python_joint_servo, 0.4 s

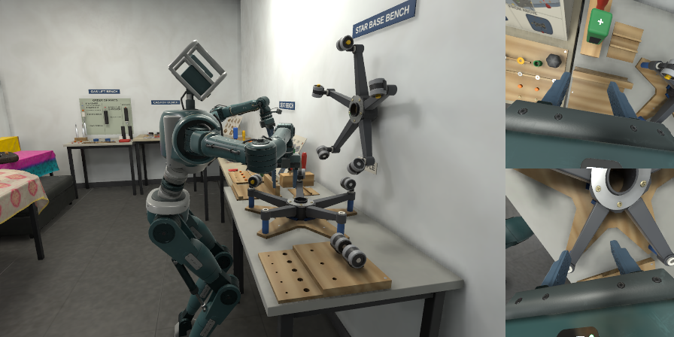R joints 83 60 -77 124 -89 96 -16, 374 -227 170, 1 2 -100, 98 -18 1, 68. L joints 110 65 -92 106 -88 91 -139, 475 323 276, 28 0 -96, 0 -100 0, 64. Torso joints 347. Base. Camera 29 -1299 500, 19 95 -23, 98 -20 0
right.servo_j([1.451, 1.051, -1.347, 2.163, -1.557, 1.680, -0.282])
right.gripper.move(0.068)
left.servo_j([1.919, 1.143, -1.606, 1.854, -1.538, 1.588, -2.432])
left.gripper.move(0.064)
torso.move(0.347)
base.move(0.000, 0.000, 0.000)

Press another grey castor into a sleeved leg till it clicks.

right.servo_j([1.400, 1.240, -1.321, 1.927, -1.598, 1.635, -0.140])
left.servo_j([1.919, 1.142, -1.607, 1.854, -1.538, 1.589, -2.431])
